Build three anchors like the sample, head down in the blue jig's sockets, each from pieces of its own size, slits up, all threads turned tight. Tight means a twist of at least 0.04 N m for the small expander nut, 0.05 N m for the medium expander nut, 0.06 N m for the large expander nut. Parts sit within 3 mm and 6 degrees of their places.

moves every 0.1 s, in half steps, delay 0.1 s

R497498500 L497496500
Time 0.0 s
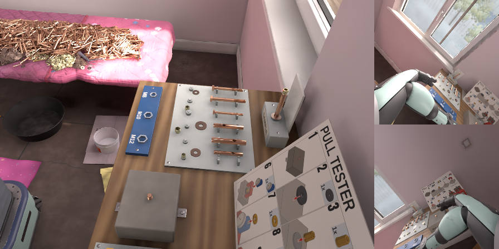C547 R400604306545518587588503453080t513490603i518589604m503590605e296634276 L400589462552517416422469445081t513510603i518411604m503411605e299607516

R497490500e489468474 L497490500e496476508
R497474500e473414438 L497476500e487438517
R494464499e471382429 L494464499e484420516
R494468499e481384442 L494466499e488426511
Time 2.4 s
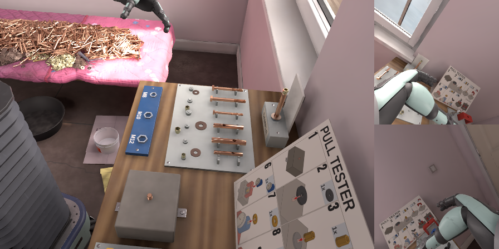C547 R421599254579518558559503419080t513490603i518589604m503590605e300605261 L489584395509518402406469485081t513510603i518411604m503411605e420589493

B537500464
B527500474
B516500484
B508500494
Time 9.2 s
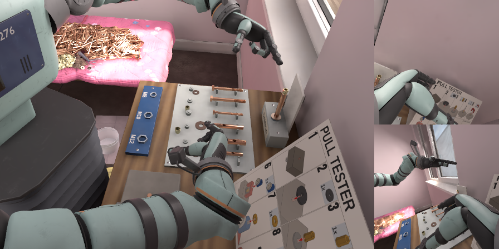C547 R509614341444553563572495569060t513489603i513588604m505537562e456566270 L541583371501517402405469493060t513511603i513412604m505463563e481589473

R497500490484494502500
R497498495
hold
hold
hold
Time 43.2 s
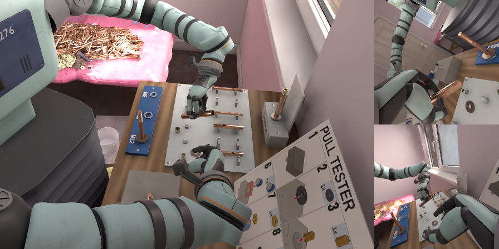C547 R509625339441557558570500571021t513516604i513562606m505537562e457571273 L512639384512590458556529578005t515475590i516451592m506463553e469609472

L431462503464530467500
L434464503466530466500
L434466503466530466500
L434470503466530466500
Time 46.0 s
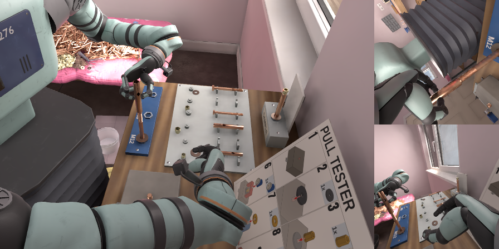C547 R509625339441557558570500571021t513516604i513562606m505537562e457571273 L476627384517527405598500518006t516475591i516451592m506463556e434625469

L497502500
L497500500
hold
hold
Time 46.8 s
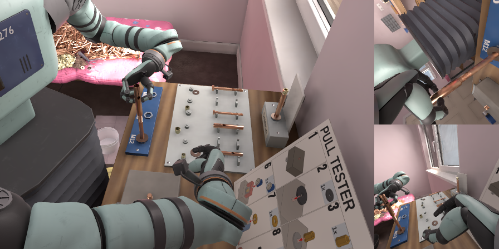C547 R509625339442557558570500571021t513516604i513562606m505537562e457571273 L476632385517527405598500518006t516475591i516451592m506463556e432626468

L497556500500500500500
L497562500
L497562500t499497499i500505498
L497558500t499496498
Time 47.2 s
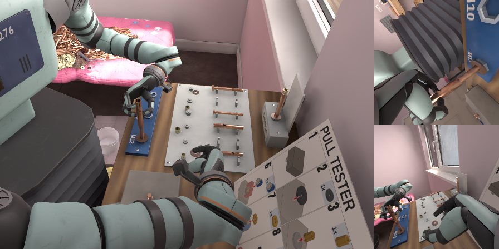C547 R509625339442557558570500571021t513516604i513562606m505537562e457571273 L476645385517526405598500518006t515475591i515451592m506463556e429630464

L497544500i501505497m500500499e493516480
L497528500t500495498i501506497m500500498e496512484
L499514498t500496498i501505497
L499504498t500498499i501503499
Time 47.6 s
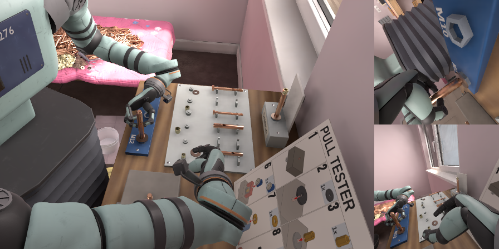C547 R509625339442557558570500571021t513516604i513562606m505537562e457571273 L476653384517526405598500518005t515475591i515451592m506463555e428632460

Lm500500501
hold
Lm500501502
hold
Lm500500501
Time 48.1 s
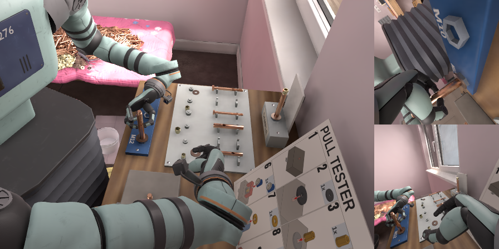C547 R509625339442557558570500571021t513516604i513562606m505537562e457571273 L476653384517527405598500518005t515475591i516451592m506463556e428632460

L497498500500504500500t500499500i500501500m500499500
L497498500500506500500t500501500i500499500m500499499
L497496500500506500500t500502500i500499500
L497496500500506500500t500502500i500498500
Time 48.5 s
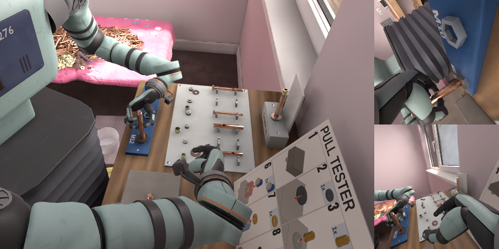C547 R509625339442557558570500571021t513516604i513562606m505537562e457571273 L476653385514527405599500514008t515476591i516450593m506462556e430632461

L499498498500508500500t500503500i500498499
L499498498500508500500t499505500i499493500m500501501
L497496500499508498500t499509500i498488499m500501504
L498496501499508498500m500500505
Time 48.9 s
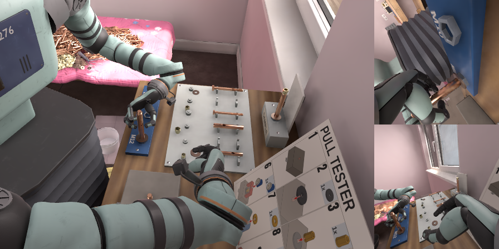C547 R509625339442557558570500571021t513516604i513562606m505537562e457571273 L476653384508526404600500508016t514482591i515443592m506463557e433631462

L497496507t500503500m500500505
L498492514
L498484528503498500500
L503478542508496504500
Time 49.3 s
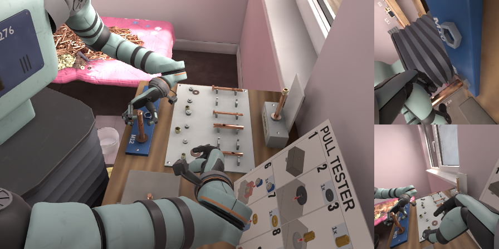C547 R509625339442557558570500571021t513516604i513562606m505537562e457571273 L476652388507527404600500507023t514485591i514437592m506463562e434629465

L515480548514488510500
L528486549522478514500
L539492544530472518500
L547498538534468520500
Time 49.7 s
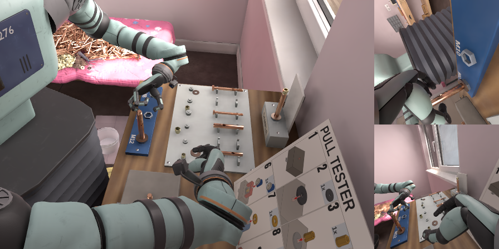C547 R509625339442557558570500571021t513516604i513562606m505537562e457571273 L483650399517544412597508522023t514485591i514437592m506463562e434622472

L550500535537466520500
L551500537537466520500
L551500537535466522500
L550500535536466523500
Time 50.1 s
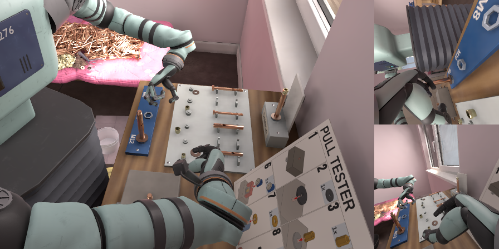C547 R509625339442557558570500571021t513516604i513562606m505537562e457571273 L495651408527569433586513549023t514485591i514437592m506463562e439615477

L550500535538466522500
L553502536538466519500e541468512
L553502536537466520500
L552500534537466520500
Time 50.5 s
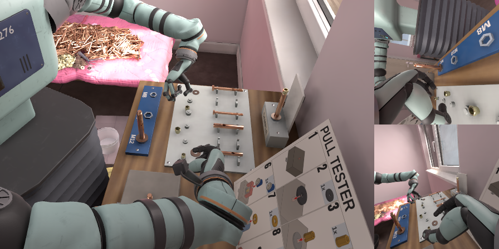C547 R509625339442557558570500571021t513516604i513562606m505537562e457571273 L507653417527589463568509573023t514485591i514437592m506463562e449607481

L552502534537466520500
L554502535537466520500
L554502535538466522500
L554504535538466522500
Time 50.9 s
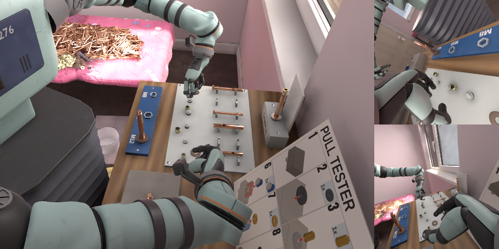C547 R509625339442557558570500571021t513516604i513562606m505537562e457571273 L519655426516599496547496588023t514485591i514437592m506463562e463597481

L554504535537466520500
L553504536537466520500
L554504535537466520500
L556504536537466520500
